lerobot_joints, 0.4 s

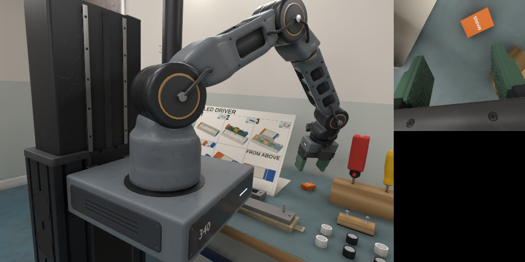R joints -61 51 85 29 40 92, 276 509 105, -21 26 -94, 79 61 -1, 67. Torso joints 548. Base. Camera 339 -349 351, -51 84 -19, 85 52 5
{"j1.pos": -60.9, "j2.pos": 51.3, "j3.pos": 84.8, "j4.pos": 29.0, "j5.pos": 39.8, "j6.pos": 91.5, "grip.pos": 72, "t1.pos": 548.0, "forward.pos": 0.0, "left.pos": 0.0, "turn_left.pos": 0.0}

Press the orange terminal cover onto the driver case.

{"j1.pos": -64.1, "j2.pos": 62.2, "j3.pos": 67.0, "j4.pos": 17.1, "j5.pos": 49.3, "j6.pos": 91.5, "grip.pos": 72, "t1.pos": 548.1, "forward.pos": 0.2, "left.pos": 0.0, "turn_left.pos": 0.0}
